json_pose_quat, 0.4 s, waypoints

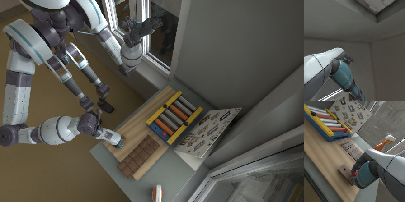R 678 -238 856, 0 0 -100, 97 24 0, 10, tips 22 42 152, 30 73 154, 5 73 154. L 585 126 1448, 18 -66 73, -78 -55 -30, 119, tips 21 14 152, 30 -130 154, 6 -130 154. Base. Camera 1028 -362 1937, -29 39 -87, 78 62 2
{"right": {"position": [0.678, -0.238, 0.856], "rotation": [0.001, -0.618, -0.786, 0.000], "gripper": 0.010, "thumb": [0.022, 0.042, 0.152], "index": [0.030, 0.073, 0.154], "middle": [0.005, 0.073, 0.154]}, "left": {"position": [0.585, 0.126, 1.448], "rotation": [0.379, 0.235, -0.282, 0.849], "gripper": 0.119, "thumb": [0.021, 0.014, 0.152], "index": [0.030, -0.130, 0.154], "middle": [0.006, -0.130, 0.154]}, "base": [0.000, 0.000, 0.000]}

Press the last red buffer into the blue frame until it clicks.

{"right": {"position": [0.688, -0.221, 0.914], "gripper": 0.000, "thumb": [0.024, 0.059, 0.147], "index": [0.030, 0.062, 0.150], "middle": [0.006, 0.067, 0.152]}, "left": {"position": [0.585, 0.126, 1.449], "thumb": [0.021, 0.013, 0.152]}, "base": [0.000, 0.001, 0.000]}
